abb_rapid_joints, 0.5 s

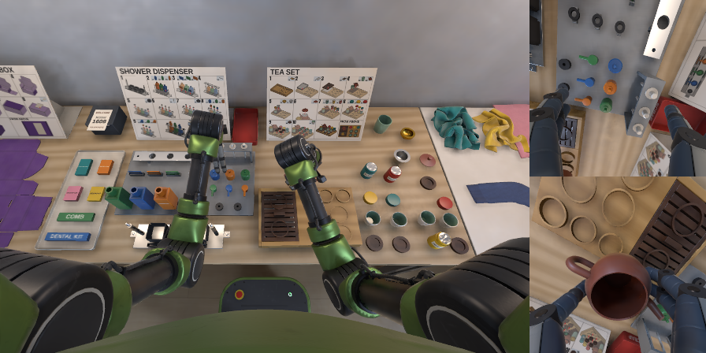R joints -22 4 107 -39 -97 -114, 491 -131 942, 0 -1 -100, -59 81 -1, 70, tips 0 -44 145, 12 43 147, -12 43 147. L joints -9 11 103 -11 -75 -164, 584 160 968, 0 0 -100, 99 14 0, 126, tips 0 75 145, 12 -74 146, -12 -74 146. Torso joints 707. Base. Head 0 62. Camera 98 0 1694, 47 0 -88, 0 -100 0
T_ROB_R: MoveAbsJ [-22.0,3.6,107.5,-39.4,-97.3,-113.9], vmax, fine, tool0;
T_ROB_R: g_MoveTo 70.1;
T_ROB_R: Set_thumb [0.0,-44.1,145.0];
T_ROB_R: Set_index [11.5,43.4,146.6];
T_ROB_R: Set_middle [-11.5,42.9,146.5];
T_ROB_L: MoveAbsJ [-9.4,11.0,102.9,-11.5,-75.4,-163.6], vmax, fine, tool0;
T_ROB_L: g_MoveTo 126.1;
T_ROB_L: Set_thumb [0.0,75.3,145.3];
T_ROB_L: Set_index [11.5,-74.3,146.4];
T_ROB_L: Set_middle [-11.5,-74.3,146.4];
Set_torso [707.4];
Set_base [0.0,0.0,0.0];
Set_head [-0.1,62.0];

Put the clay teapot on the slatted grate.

T_ROB_R: MoveAbsJ [-35.1,2.6,103.3,-41.2,-101.6,-101.5], vmax, fine, tool0;
T_ROB_R: g_MoveTo 55.6;
T_ROB_R: Set_thumb [0.0,-19.0,140.3];
T_ROB_R: Set_index [11.5,20.9,143.6];
T_ROB_R: Set_middle [-11.5,21.5,143.7];
T_ROB_L: MoveAbsJ [-9.4,11.0,102.9,-11.5,-75.3,-163.6], vmax, fine, tool0;
T_ROB_L: Set_thumb [0.0,76.1,145.1];
T_ROB_L: Set_index [11.5,-74.2,146.5];
T_ROB_L: Set_middle [-11.5,-74.2,146.5];
Set_head [-0.1,61.9];
